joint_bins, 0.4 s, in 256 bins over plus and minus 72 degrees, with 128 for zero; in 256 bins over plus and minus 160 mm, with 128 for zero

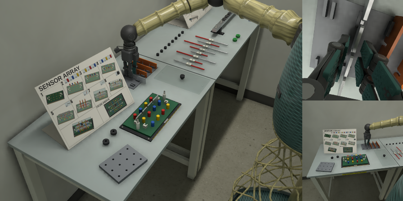R joints 96 46 66 78 98 71 -127, 866 -381 46, 0 1 -100, -40 -92 -1, 21. Torso joints 710. Camera 549 1049 1058, 11 -76 -64, -99 -15 1

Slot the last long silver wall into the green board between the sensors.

128 128 128 128 128 128 128 0 128
